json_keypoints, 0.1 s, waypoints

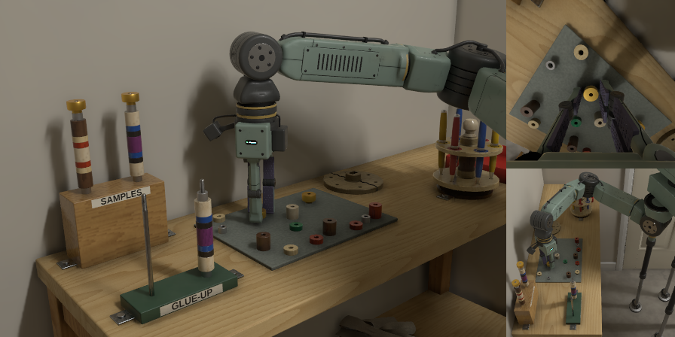R 712 -81 29, 0 0 -100, 26 -97 0, 30. Camera 314 702 374, 44 -85 -30, -89 -45 -2
{"arm": {"points": [712.2, -81.3, 148.9, 705.7, -56.9, 28.9, 718.6, -105.3, 28.9]}}

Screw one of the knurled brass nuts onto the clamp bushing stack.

{"arm": {"points": [712.1, -81.2, 148.9, 709.5, -71.3, 28.9, 714.6, -90.7, 28.8]}}
